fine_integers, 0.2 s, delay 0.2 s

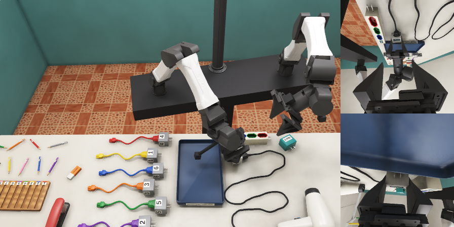R 452 -52 20, 4 63 -77, -100 6 0, 50. L 463 80 190, -5 -74 -67, 100 -5 -3, 75. Camera 1106 -318 1028, -68 4 -73, 14 99 -8
45173,-5196,2008,-17580,18721,6309,4974,46290,8015,18976,17714,17152,-8123,7500

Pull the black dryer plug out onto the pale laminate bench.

44635,-5170,5172,-17329,18670,6775,3973,46361,7482,18345,17742,17258,-7981,7500
